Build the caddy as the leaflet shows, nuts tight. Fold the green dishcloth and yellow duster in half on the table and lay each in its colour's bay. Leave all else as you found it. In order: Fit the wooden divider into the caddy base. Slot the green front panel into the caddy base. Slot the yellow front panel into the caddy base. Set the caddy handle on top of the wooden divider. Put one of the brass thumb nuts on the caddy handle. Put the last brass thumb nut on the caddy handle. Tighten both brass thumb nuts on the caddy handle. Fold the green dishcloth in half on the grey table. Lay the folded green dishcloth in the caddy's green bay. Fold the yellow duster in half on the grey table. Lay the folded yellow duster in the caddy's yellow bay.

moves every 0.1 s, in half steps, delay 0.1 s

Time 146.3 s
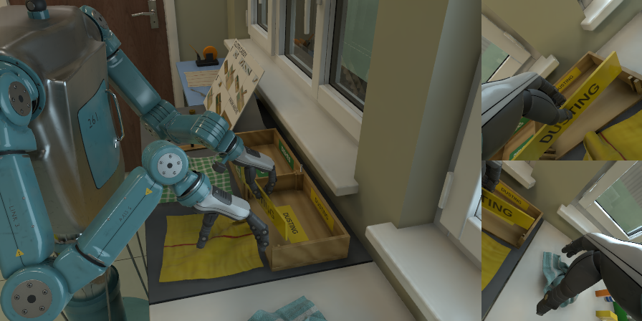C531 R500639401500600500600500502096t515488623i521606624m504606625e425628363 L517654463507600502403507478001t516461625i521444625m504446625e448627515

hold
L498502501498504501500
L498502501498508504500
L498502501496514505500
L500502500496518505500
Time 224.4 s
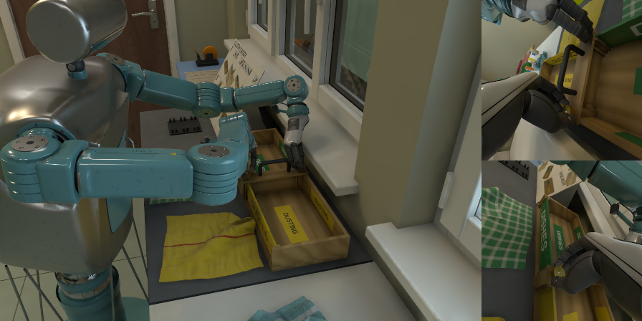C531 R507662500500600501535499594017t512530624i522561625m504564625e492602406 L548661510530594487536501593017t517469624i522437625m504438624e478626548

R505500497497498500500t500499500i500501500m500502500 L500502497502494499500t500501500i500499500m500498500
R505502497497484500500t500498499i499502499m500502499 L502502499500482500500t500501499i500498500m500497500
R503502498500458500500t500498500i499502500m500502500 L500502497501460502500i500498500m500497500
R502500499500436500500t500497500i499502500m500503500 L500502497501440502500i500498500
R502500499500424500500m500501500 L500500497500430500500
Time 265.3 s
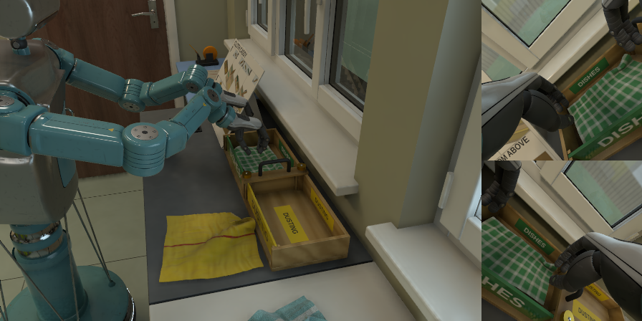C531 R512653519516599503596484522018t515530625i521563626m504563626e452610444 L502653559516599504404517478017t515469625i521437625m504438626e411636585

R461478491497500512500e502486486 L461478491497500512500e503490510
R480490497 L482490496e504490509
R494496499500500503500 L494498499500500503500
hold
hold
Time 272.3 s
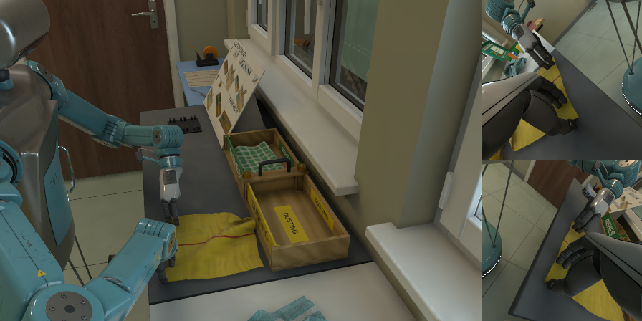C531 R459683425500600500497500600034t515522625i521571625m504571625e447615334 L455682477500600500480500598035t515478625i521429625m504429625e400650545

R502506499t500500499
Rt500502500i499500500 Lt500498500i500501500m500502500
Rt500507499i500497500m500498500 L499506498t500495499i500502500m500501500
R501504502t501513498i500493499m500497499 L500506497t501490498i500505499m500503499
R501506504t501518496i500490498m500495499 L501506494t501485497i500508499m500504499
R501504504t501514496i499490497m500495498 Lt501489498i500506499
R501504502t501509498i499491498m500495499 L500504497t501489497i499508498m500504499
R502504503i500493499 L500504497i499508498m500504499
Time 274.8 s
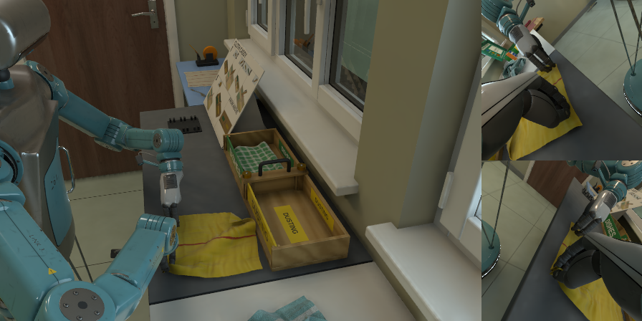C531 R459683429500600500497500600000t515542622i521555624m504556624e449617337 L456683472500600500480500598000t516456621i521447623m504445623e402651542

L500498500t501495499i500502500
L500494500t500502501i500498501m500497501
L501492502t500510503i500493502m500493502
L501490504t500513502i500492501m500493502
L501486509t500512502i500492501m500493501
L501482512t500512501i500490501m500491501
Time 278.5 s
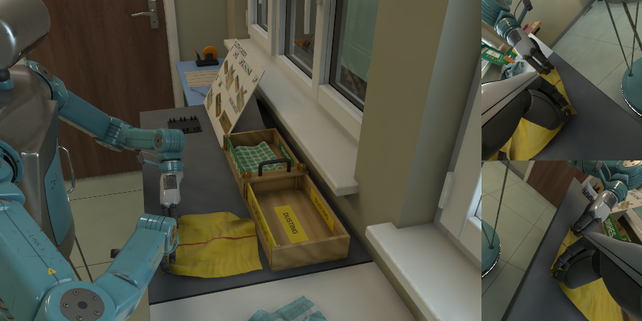C531 R459683429500600500497500600000t515543622i521555624m504556624e449617337 L456683472500600500484500599000t516458621i520444623m504442624e403650541

L502504496t500493498i500505499m500502500
L502504496m500502500
L501504494i500505498
Lt501492497m500502499
Lt501491497
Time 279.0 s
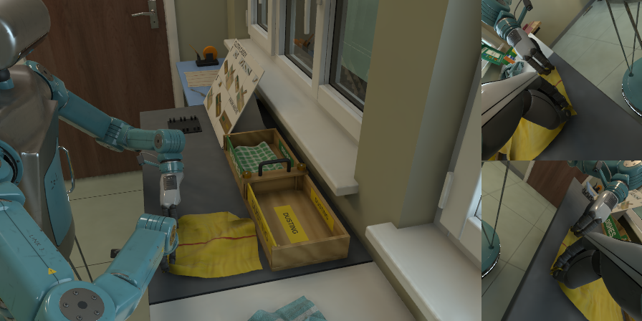C531 R459683429500600500497500600000t515542622i521555624m504556624e449617337 L456683471500600500484500599000t516459622i521445624m504444624e404650541

hold
hold
R501492502 L500496500
R501480502498498501500 L500482500
R506458501500494503500 L498460501500498503500i500506498
R508440501499488506500 L496440501499496506500
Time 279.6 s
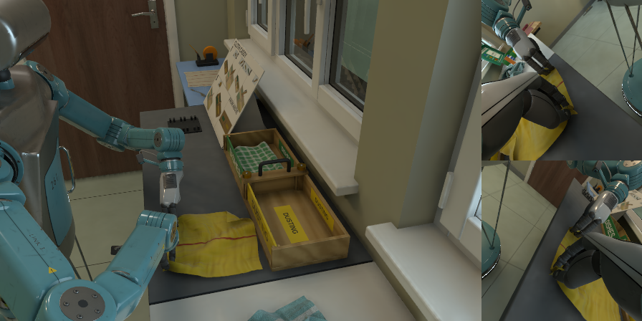C531 R459680429500600499496501600000t515543622i521555624m504556623e450617337 L456680470499600500484500599000t516458622i521444624m504445623e404650541

R511424502500482507500 L494422499497494507500
R514414502499480508500 L492412499497492510500i499507498m500502500
R508410501499482508500 L486410498497494510500
R499412498499486508500e515460504 L483412497499496508500
R492418496499490508500 L480418497499496508500t501491497m500502499
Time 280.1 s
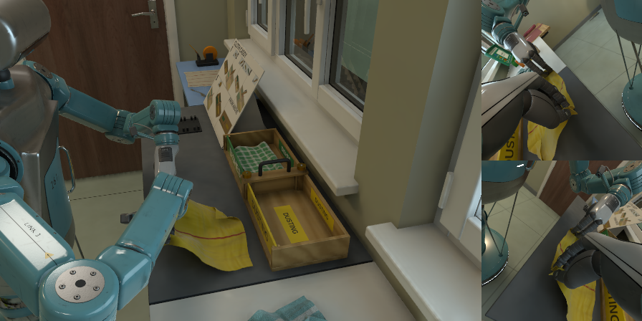C531 R461656430493600498480500598000t515543622i521555624m504556623e454606338 L452657470492600498479500598000t515458622i521445624m504446624e413643542

R487424492497494510500 L478422496499498508500i499507497
R480426492499496508500 L474426494499500508500
R474428491499500508500 L473426493499500508500
R473428490497500507500 L473428493499500508500
R476428490497500507500 L477428495499500506500e532450507
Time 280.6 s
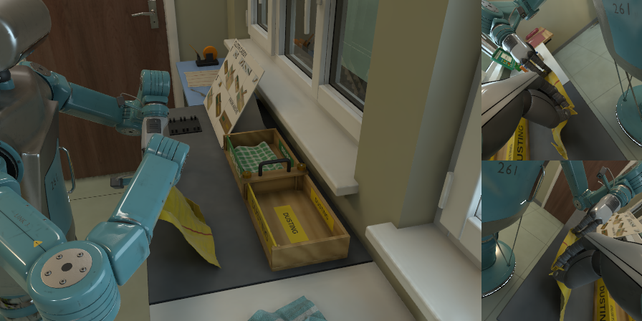C531 R456639428486599497477500597000t515543622i521555624m504556623e455600338 L446638469486599497477500597000t515458622i520444624m504446624e420637541

R481436494497500507500 L482436496499500506500e529448509
R488444497499500506500 L489442498499500506500
R496448498499500506500 L493448497499500506500
R500450500 L497450500498500504500e521458502
R500454500500500503500 L500454500498500504500e517452513
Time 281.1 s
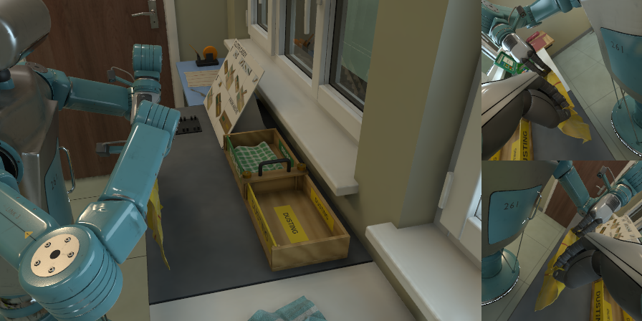C531 R452622426482598495477500597000t515543622i521555624m504556623e455594338 L442622468482598496477500597000t515458622i520444624m504446624e427625541

R500460500500500503500 L501460502e513458508
R500476500500500503500 L502476499500500503500e508478501
R500492500
L500500500
hold
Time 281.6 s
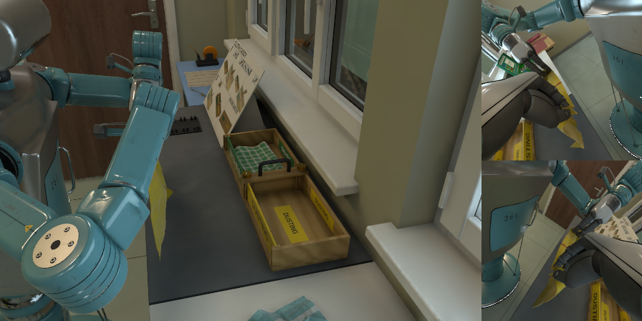C531 R452615426480598495477500597000t515543622i521555624m504556623e457591339 L442616468479598495477500597000t515458622i520444624m504446624e430617542

hold
hold
hold
hold
hold
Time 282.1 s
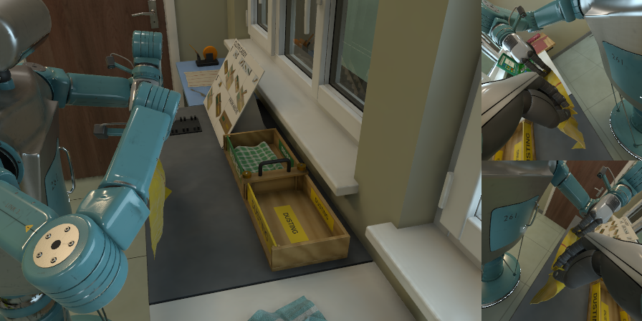C531 R452616426480598495477500597000t515543622i521555624m504556623e457591339 L442615468479598495477500597000t515458622i520444624m504446624e430617542

hold
hold
hold
hold
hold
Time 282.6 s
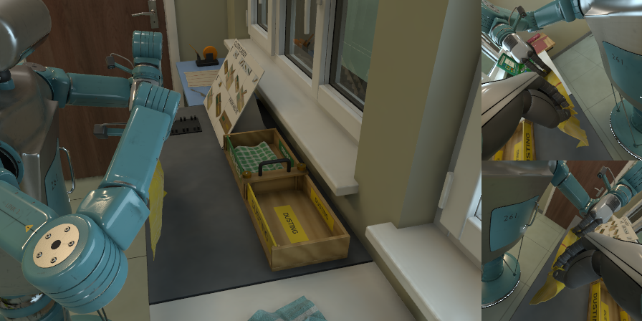C531 R452616426480598495477500597000t515543622i521555624m504556623e457591339 L442616468479598495477500597000t515458622i520444624m504446624e430617542

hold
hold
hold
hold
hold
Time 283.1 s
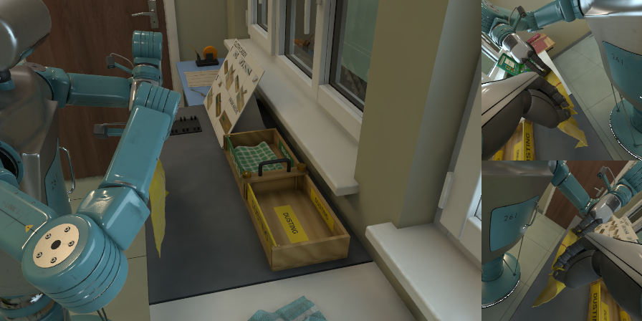C531 R452616426480598495477500597000t515543622i521555624m504556623e457591339 L442616468479598495477500597000t515458622i520444624m504446624e430617542

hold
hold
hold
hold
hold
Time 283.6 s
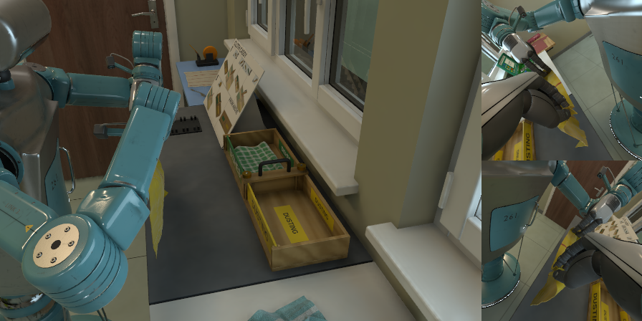C531 R452616426480598495477500597000t515543622i521555624m504556623e457591339 L442616468479598495477500597000t515458622i520444624m504446624e430617542

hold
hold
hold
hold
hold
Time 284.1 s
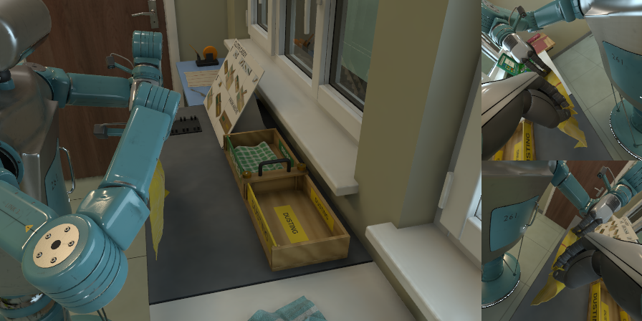C531 R452616426480598495477500597000t515543622i521555624m504556623e457591339 L442616468479598495477500597000t515458622i520444624m504446624e430617542

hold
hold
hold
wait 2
R497500500 L497500500
R483504497500500503500 L483506497500500503500
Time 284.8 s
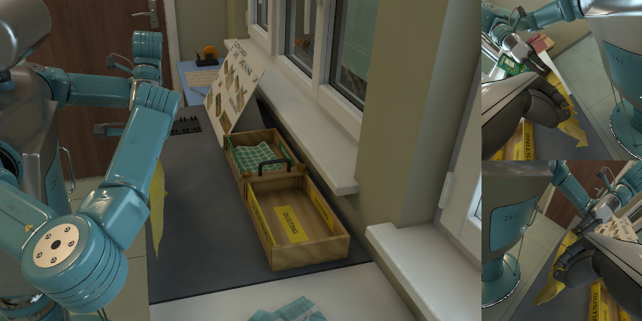C531 R452616426480598495477500597000t515543622i521555624m504556623e457591339 L442616468479598495477500597000t515458622i520444624m504446624e430617542

R467510492499500508500e489498488 L467510492497500507500
R455514488498500511500 L455514488497500510500
R449514487498500511500 L449514487498500511500
R447516488497500512500 L447516488498500514500
R447518488497500512500 L447516488498500514500
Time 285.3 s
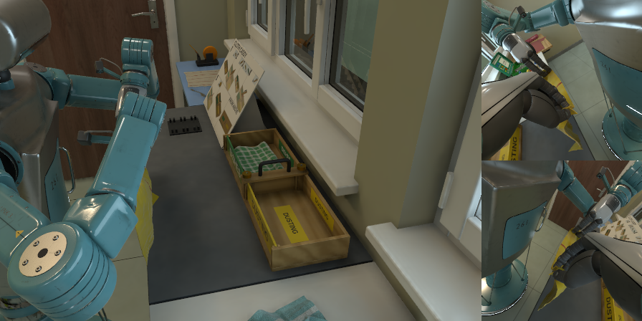C531 R440619423472596493477500597000t515543622i521555624m504556623e453592336 L430619465471596493477500597000t515458622i520444624m504446624e428622543

R447522488497500512500 L449522490497500512500
R453528489498500511500 L453530489497500510500
R468544493499500508500 L468544493497500507500
R482558496 L482558496499500506500
R493566497 L493566497
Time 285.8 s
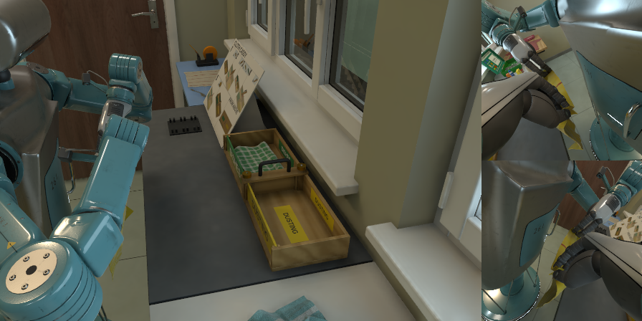C531 R430629421464593491477500597000t515543622i521555624m504556623e450597332 L420629462464593491477500597000t515458622i520444624m504446624e422630544

R499568498e491520494 L497568500
R500568500 L500568500
R500566500500500500500 L501568502
R504566502 L506566501
R512566503500500497500 L512564503500500497500
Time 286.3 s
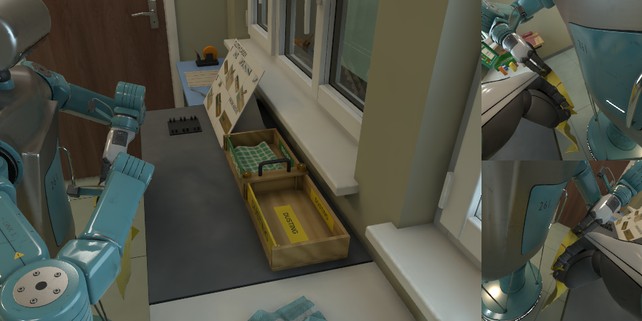C531 R430645421463593491477500597000t515543622i521555624m504556623e448602331 L420645462463592491477500597000t515458622i520444624m504446624e413639547

R526560506501500494500 L526560506501500494500
R540550508503500490500 L540552511501500492500
R553540512502500489500 L553540512502500489500
R562530515503500488500 L561530513502500486500
R565526515503500488500e517504517 L564526513502500486500
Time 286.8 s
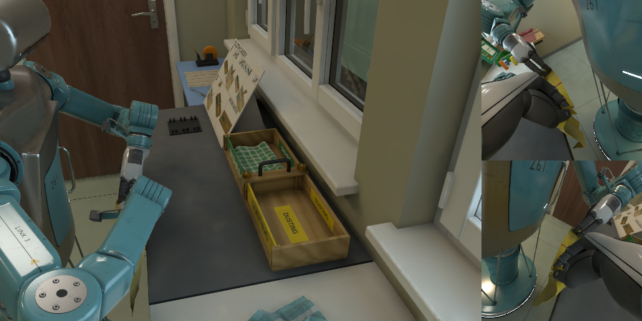C531 R439659423469595493477500597000t515543622i521555624m504556623e449608333 L430659465469595492477500597000t515458622i520444624m504446624e407643548

R565526515502500486500 L565526515503500488500
R565524515502500486500 L565524515503500488500
R565522515503500488500 L565522515503500488500
R565522515503500488500 L565522515503500488500
R565520515502500489500 L565520515503500488500
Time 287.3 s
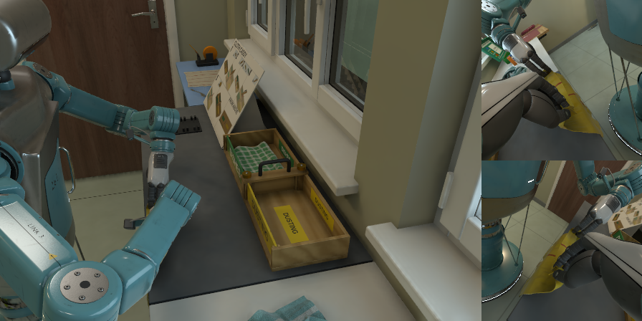C531 R457665427480598495477500597000t515543622i521555624m504556623e454610339 L447665469479598495478500597000t515458622i520444624m504446624e410642547

R565516515502500489500 L563516516502500489500
R562512515503500490500 L562514515502498489500
R561510513503500490500e517500524 L562510515503498490500
R559510514501500492500 L561508513501500492500
R560508516501502492500 L559506514501500492500
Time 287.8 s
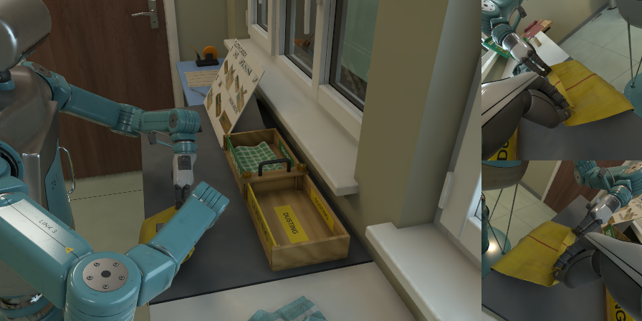C531 R474669431488599497477500597000t515543622i521555624m504556623e458612345 L464669473488599497477500597000t515458622i520444624m504446624e415640544

R560504516503502493500 L559506514503500493500
R561502513503500493500 L561504513503500493500
R561504513500500493500 L561502513501500494500
R561504513500500493500 L562502515500500493500
R559502514501500494500 L560502516501500492500
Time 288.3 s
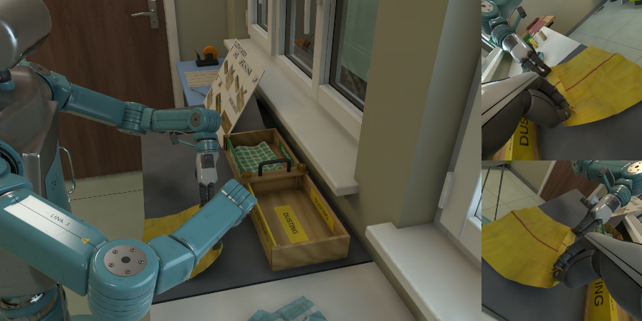C531 R490670435494600498477500597000t515543622i521555624m504556623e463614353 L481670477493600498478500597000t515458622i520444624m504446624e422636539

R559502514503500493500 L559502514503500493500
R559500514503500493500e515494538 L558502512503500493500
R550494511501500494500 L549494509
R532484507501500494500 L532484507501498494500
R504472502 L504472502
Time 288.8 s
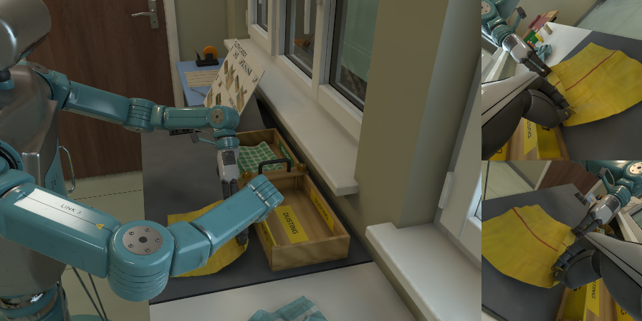C531 R505670439499600500477500597000t515543622i521555624m504556623e467613363 L495670480499600499478500597000t515458622i520444624m504446624e429631533

R482462496 L480460497
R464460491 L465460493
R459466490 L459468490
R459476490 L459476490
R464482491 L465482493
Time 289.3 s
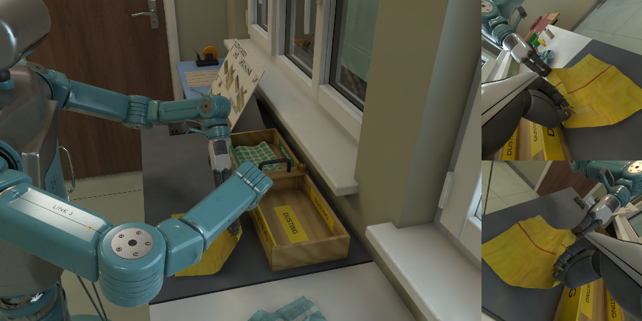C531 R498661437500600500477500597000t515543622i521555624m504556623e466610358 L489661478500600500477500597000t515458622i520444624m504446624e427630537

R479490495 L478492496
L492498499
L500500500
hold
hold
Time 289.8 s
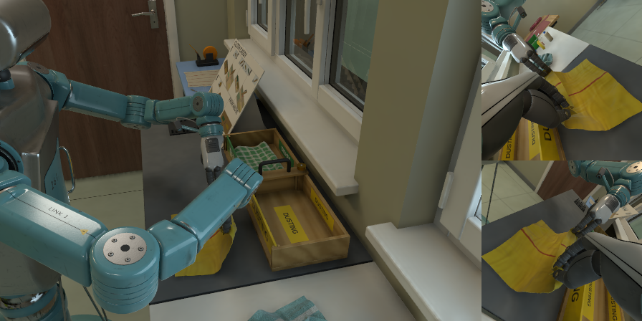C531 R495659436500600500477500597000t515543622i521555624m504556623e464609354 L485659478500600500477500597000t515458622i520444624m504446624e425631539

hold
R483506497500502500500 L486506498500502500500
R465514496500504500500 L470514497500504500500
R444522494500506500500e483500470 L453522497500506500500
R434526493500506500500 L442528495500506500500
R431530493500504500500 L438530493500506500500
